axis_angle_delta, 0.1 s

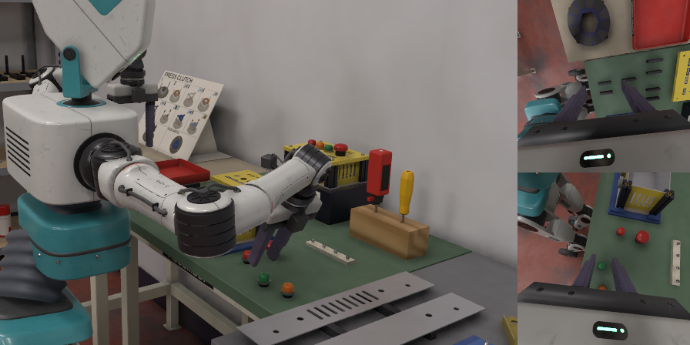R 327 -316 64, -2 49 -87, 100 7 1, 39. L 316 300 168, 0 0 -100, 100 4 0, 84. Base. Camera -399 -1337 598, 55 79 -27, 83 -56 3

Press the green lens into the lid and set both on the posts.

right position: 0.0 -0.5 -0.2; rotation: 0.16 0.41 -0.90 1.7
left position: 0.0 0.0 0.0
base: 0.0 0.0 0.0
